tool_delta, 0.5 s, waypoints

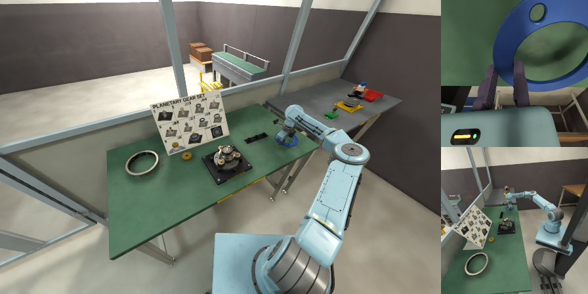R 382 619 653, 0 100 -1, 74 1 67, 24. Base. Head 2 46. Camera 673, 0 72 70, 100 0 0

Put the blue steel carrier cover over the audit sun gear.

R531378443499499434476 B500500500
